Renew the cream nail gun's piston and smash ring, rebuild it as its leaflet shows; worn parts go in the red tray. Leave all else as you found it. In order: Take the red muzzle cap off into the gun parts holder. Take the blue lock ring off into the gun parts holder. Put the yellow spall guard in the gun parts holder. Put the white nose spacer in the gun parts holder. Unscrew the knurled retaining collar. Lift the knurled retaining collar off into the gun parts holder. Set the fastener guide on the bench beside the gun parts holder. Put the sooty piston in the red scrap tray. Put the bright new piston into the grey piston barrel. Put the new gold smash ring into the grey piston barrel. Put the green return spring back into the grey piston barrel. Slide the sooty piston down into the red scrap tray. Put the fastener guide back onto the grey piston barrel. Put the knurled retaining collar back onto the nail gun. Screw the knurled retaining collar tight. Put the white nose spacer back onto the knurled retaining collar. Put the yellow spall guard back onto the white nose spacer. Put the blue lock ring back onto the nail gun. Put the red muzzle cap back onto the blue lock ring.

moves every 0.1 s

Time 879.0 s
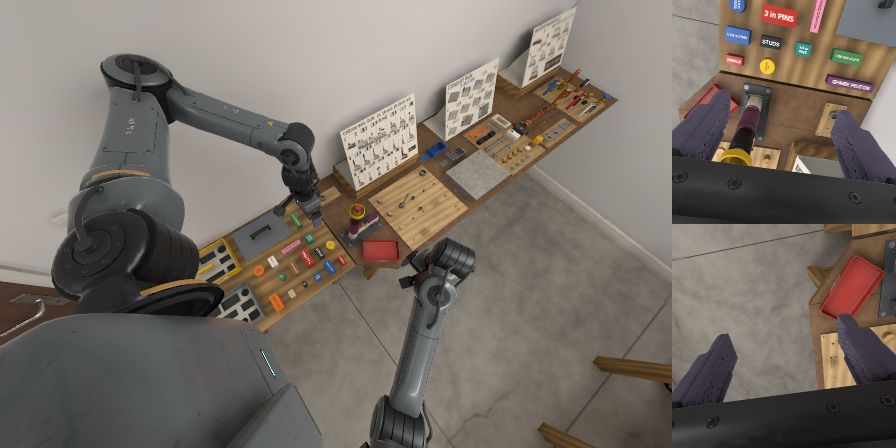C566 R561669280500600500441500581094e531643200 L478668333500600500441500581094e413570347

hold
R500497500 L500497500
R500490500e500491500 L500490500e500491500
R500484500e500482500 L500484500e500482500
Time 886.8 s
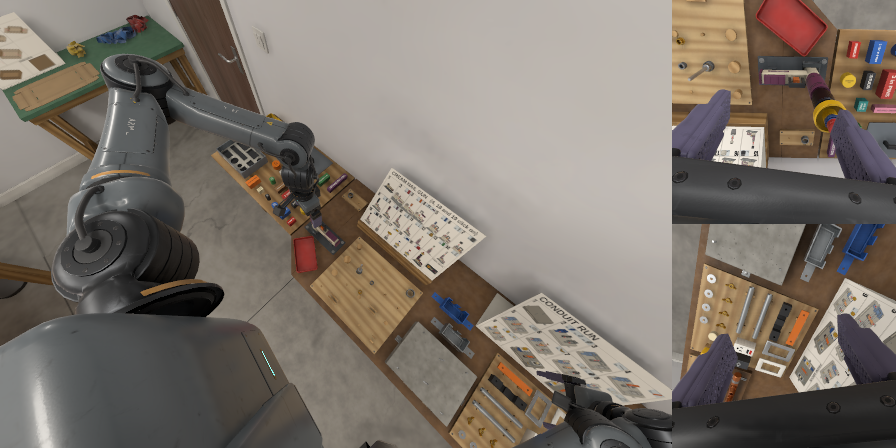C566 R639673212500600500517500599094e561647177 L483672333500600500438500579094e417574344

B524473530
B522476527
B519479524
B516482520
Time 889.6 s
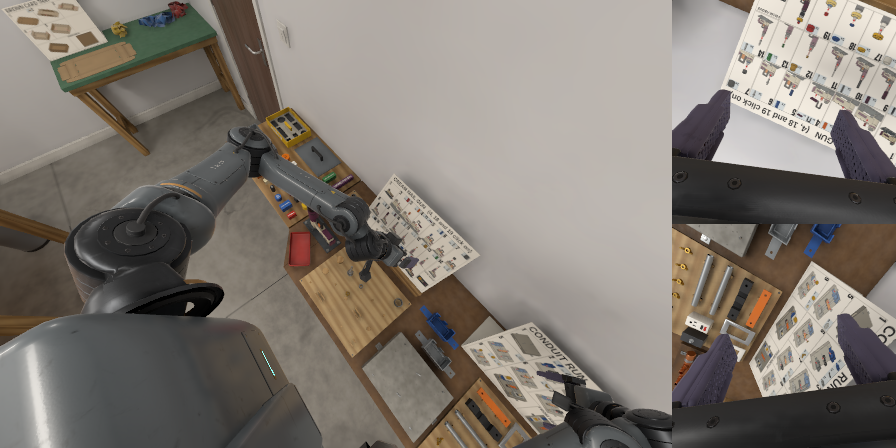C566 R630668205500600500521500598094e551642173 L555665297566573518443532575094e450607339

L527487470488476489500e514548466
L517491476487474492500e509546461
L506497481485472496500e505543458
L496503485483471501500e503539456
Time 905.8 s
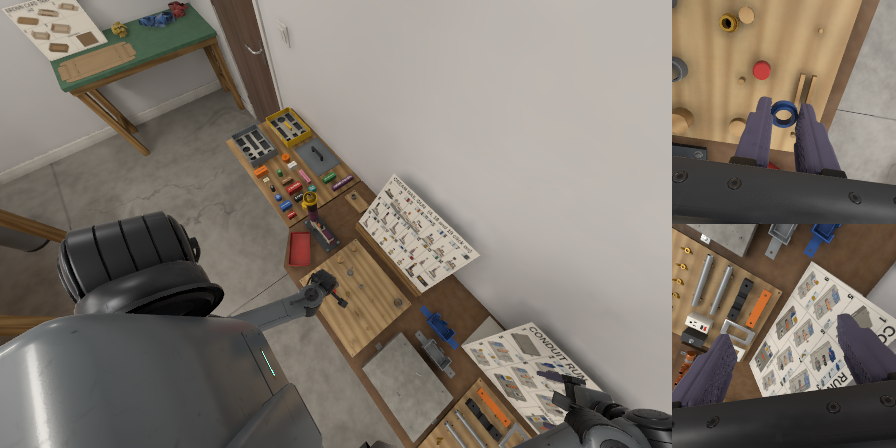C566 R630668205500600500521500598094e551642173 L492742276500600500420500439024e423644238

L507534466e512501496
L506533475e510504504
L502528488e511504505
L500521496e511503503
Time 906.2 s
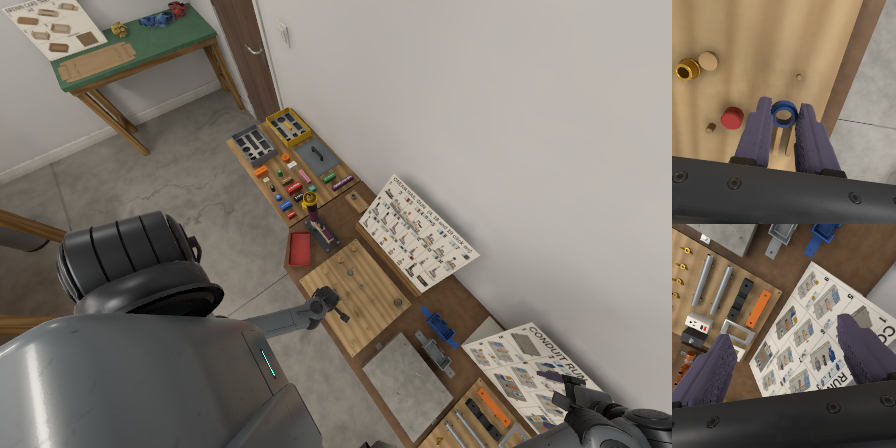C566 R630668205500600500521500598094e551642173 L493754267500600500420500439024e428645238

L500514500e508502503
L500509500
L500504500
hold
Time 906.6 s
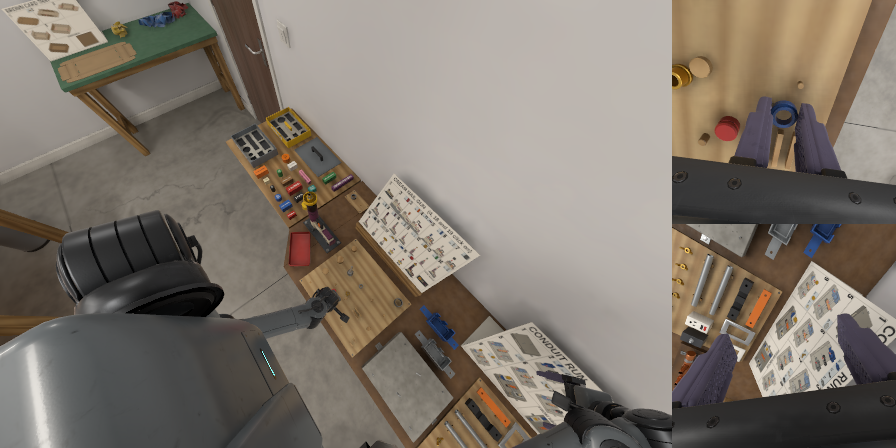C566 R630668205500600500521500598094e551642173 L494759267500600500420500439024e431646239

hold
L500504501
L499507500
L500506500
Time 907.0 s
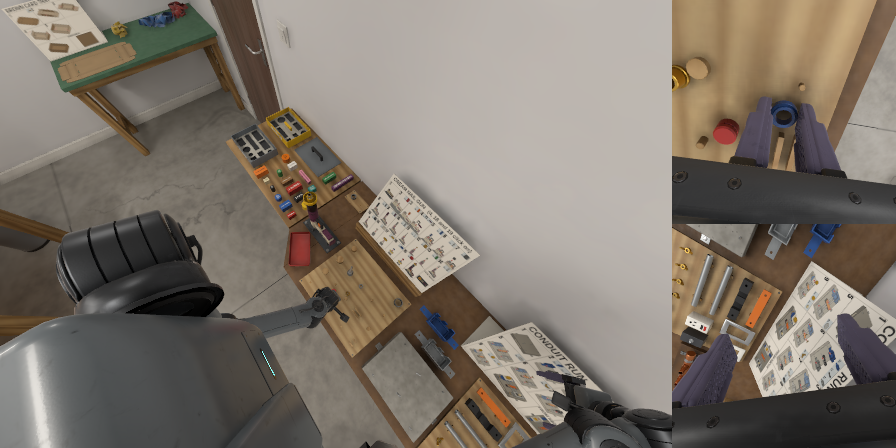C566 R630668205500600500521500598094e551642173 L494761267500600500420500439024e432646239

L500505500500500500513
hold
hold
hold
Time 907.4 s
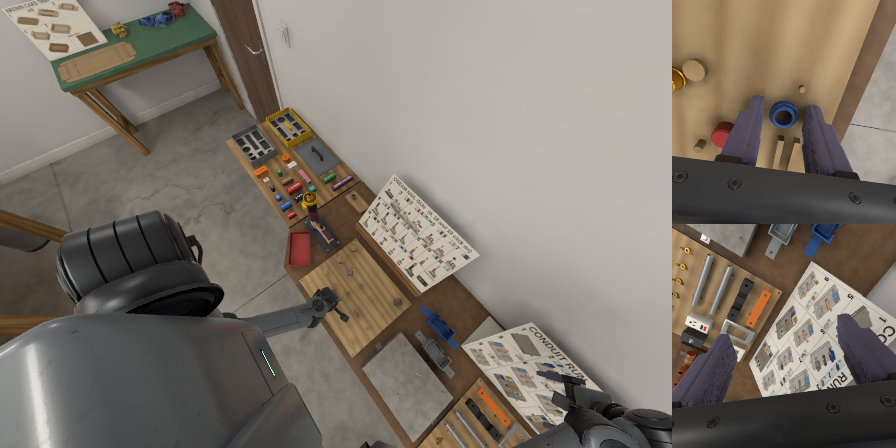C566 R630668205500600500521500598094e551642173 L494762267500600500420500439037e432647240

hold
hold
L500495500
L500488500
L499481499
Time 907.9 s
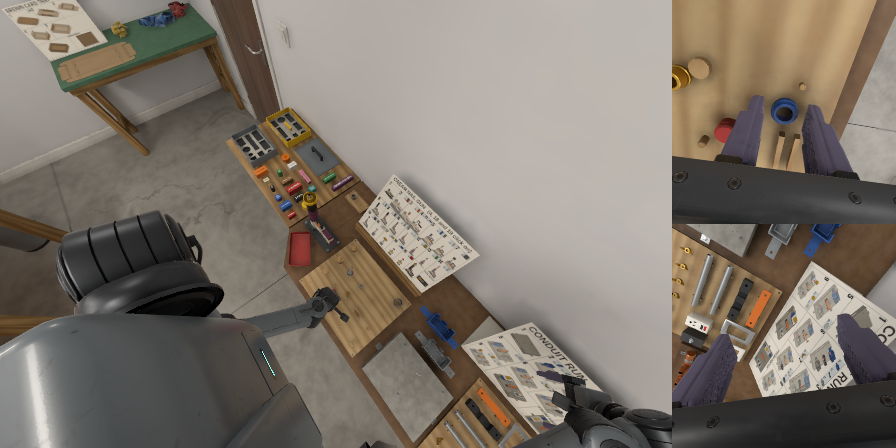C566 R630668205500600500521500598094e551642173 L494760267500600500420501439037e431646239

L499476501500500501535
L498470510
L497466521500500500500
L494465531
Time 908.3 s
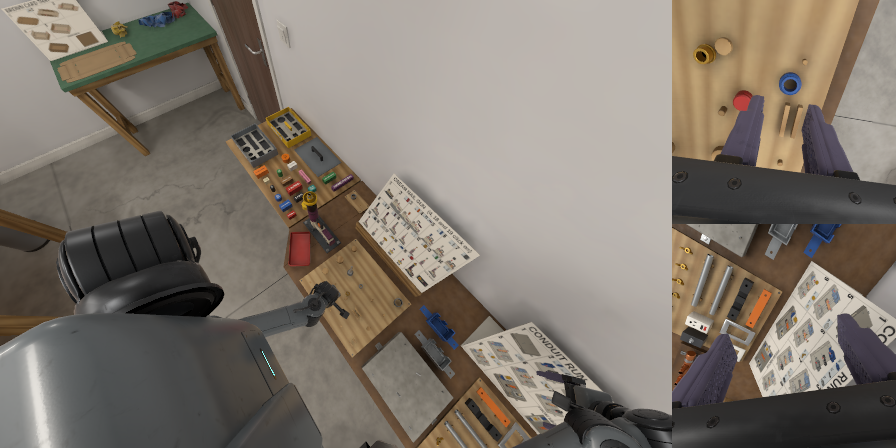C566 R630668205500600500521500598094e551642173 L493746271500600500420500439037e424645238

L492466539
L492467544
L492467545
L492467545
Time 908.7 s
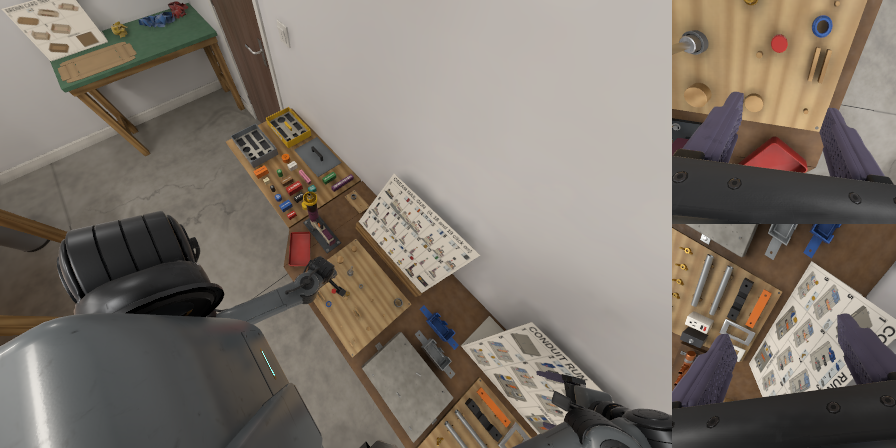C566 R630668205500600500521500598094e551642173 L489731289500600500420500439072e420645242

L491468544
L492468544
L492468545
L492468545
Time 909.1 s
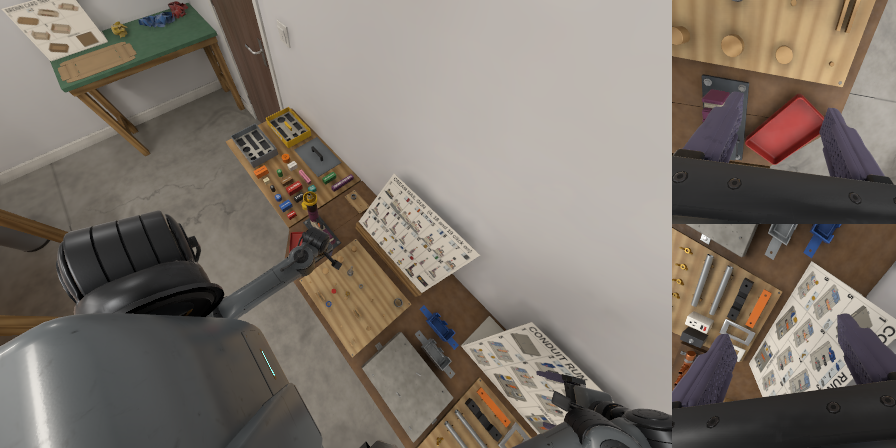C566 R630668205500600500521500598094e551642173 L486716309500600500420500439072e423647247

L492468544
L492468544
L492468544
L492467544e518506526
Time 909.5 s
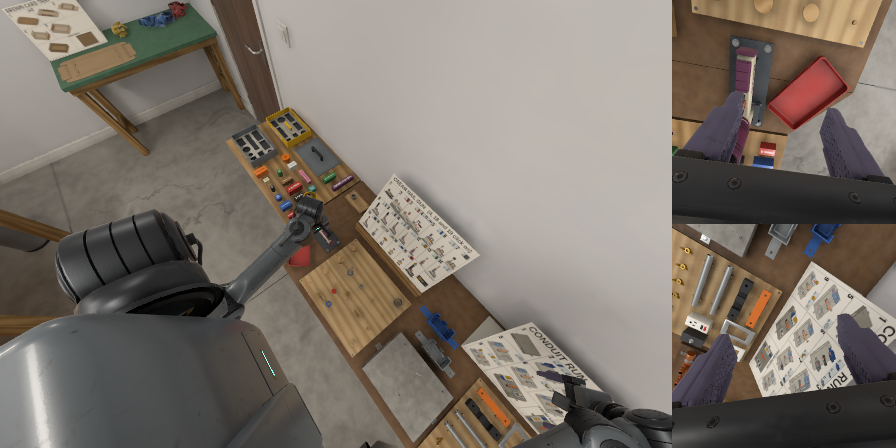C566 R630668205500600500521500598094e551642173 L482702329500600500420500439072e429650256

L492468544e518504529
L492469545
L491470546
L491477545
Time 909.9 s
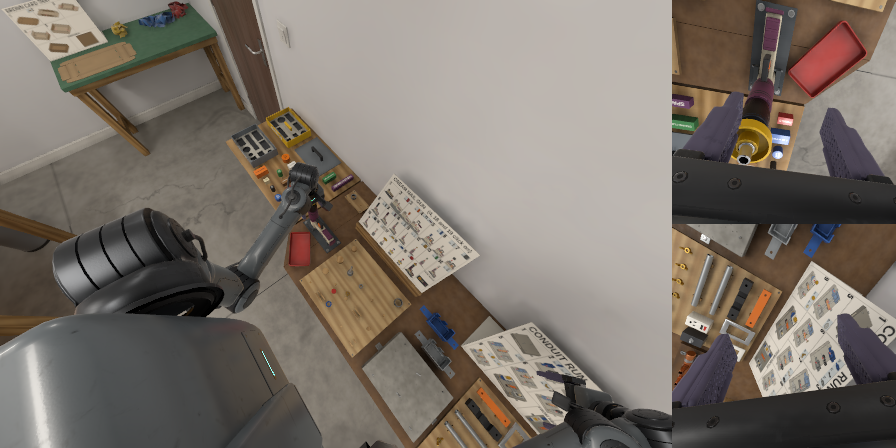C566 R630668205500600500521500598094e551642173 L478688349500600500420500439072e437651270

L492486542
L494499533
L496511523
L498522511
